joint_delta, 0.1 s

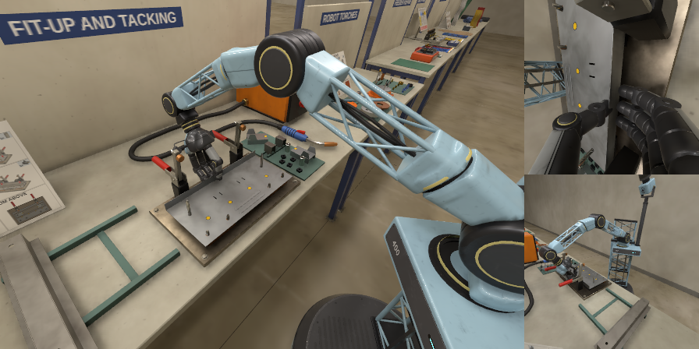R joints 31 64 0 58 3 95 2, 674 -363 865, -49 35 -80, 66 -45 -61, 5, tips 0 -9 175, 30 19 178, 0 19 178, -30 19 178. Torso joints 477. Base. Camera 472 284 1433, 4 -77 -64, -99 -10 5

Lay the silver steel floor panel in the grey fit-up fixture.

R501508501488501517500499t500500499i500500500m500500500r500500500 B500500500
